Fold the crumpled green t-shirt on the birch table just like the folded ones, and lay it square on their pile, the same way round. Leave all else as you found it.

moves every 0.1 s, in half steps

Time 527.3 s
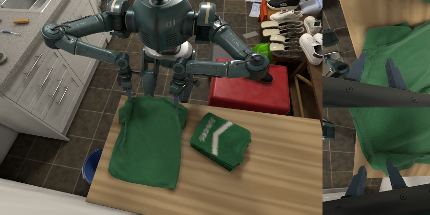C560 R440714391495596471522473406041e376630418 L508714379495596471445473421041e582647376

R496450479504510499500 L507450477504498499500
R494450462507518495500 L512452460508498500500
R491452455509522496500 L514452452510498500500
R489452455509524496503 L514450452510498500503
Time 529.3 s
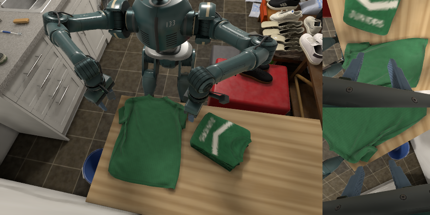C560 R432667352500600500451500413051e389614413 L521667336500600500451500413050e581629378

hold
hold
R496516507500510500497 L500518512500514500500e507502504
R495532515500520500496 L497534524500526500497
R492540519500524500500 L497538526500532500500
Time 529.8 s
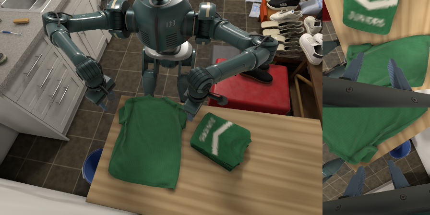C560 R432670354500600500445500417047e387615414 L521670339500600500443500418048e583629379

R492538519500524500500 L497538526500532500500
R494538519500524500500 L497540526500532500500
R494538519500522500497 L499538526500532500500
R492538519500522500500 L499538526500532500500
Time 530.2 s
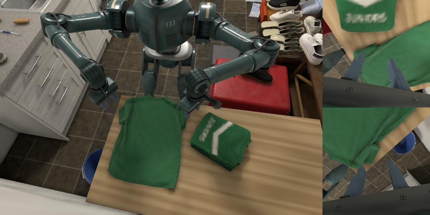C560 R430679358500600500431500428044e384617416 L520679344500600500424500435047e586634380

R492538517500524500500e491504506 L497538526500532500497
R494538517500524500500e490502508 L497538526500532500500
R494538517500524500497 L499538526500532500500
R492538519500524500500 L497538526500532500500
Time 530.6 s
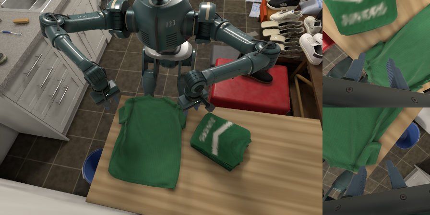C560 R429687362500600500418500442041e381618418 L520687350500600500410500456044e589637381

R492538517500522500500 L497538526500530500500
R494538517500522500500 L497538526500532500500
R492538519500524500496 L499538526500532500500
R492536519500524500500 L497538526500532500497
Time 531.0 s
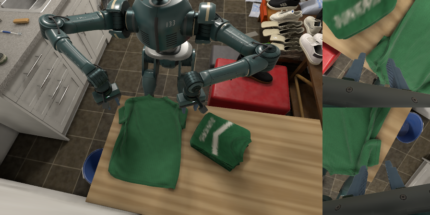C560 R428695365500600499410499455037e379621419 L519695355500600500403500476044e590641381

R492538519500524500500 L497538526500532498500
R494538517500524498500 L497538526500532498500
R494538517500524500497 L497538526500532500500
R494538519500522500500 L499538526500530500500e505508503
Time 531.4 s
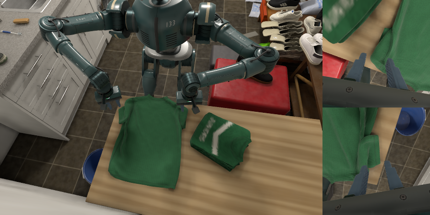C560 R426704370500600500403500475034e377623420 L518704362500600500400500504041e591645381

R494536517500522500500 L499536526500530500500
R494520509 L497520514500518500500
R500506502500504500500
hold
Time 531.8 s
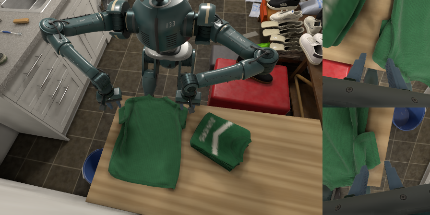C560 R425709372500600500401500485034e375626421 L518709365500600500402500518041e591646381

R500500500 L500500500
R500502500 L500502502
R500516500 L500516502
R500530500500502500500 L500532502
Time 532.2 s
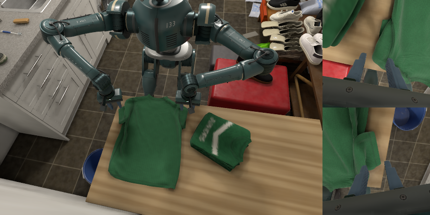C560 R425711372500600500401500485034e376626420 L518711366500600500402500518041e591647381

R500538498e498526489 L498538502
R500538498500502500500e493534493 L497538504
R500538498e498534489 L497538504
R502538498500502498500e502522490 L498538502
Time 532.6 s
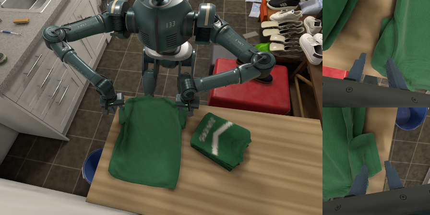C560 R425720372500600500401500487034e375633418 L517720367500600500402500518041e590651380

R502538498e504520489 L498538502500500502500
R500534500500502500500e502518492 L498534502
R500520500e504512493 L500522502
Re503502496 L500508502
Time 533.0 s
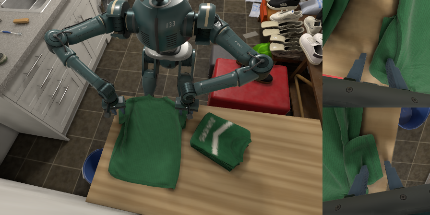C560 R425726372500600500401500488034e376636416 L517726367500600500402500518041e589654380

R500500500
hold
hold
hold
R500504498 L500504500
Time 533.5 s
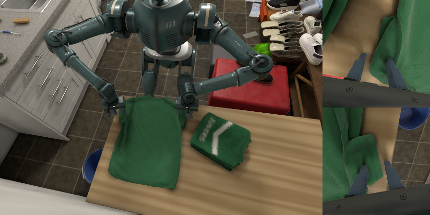C560 R425726372500600500401500488034e376636416 L517726367499600500402499518041e589654380

R500510498 L500508498
R500512500500502500500 L500512498
R500512500 L500512500500502498500
L500506500
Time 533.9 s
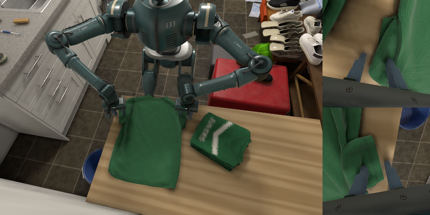C560 R425728372500600500401500489034e376637415 L517728367500600500402500518041e589655380

L500502500500500500500
hold
hold
hold
R502504500
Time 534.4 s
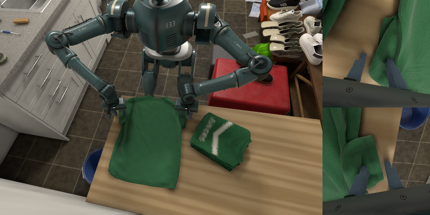C560 R425729372500600500401500489034e376637415 L517728367500600500402500519041e589655380

R502506500500498500496 L502504500500500500494
hold
hold
hold
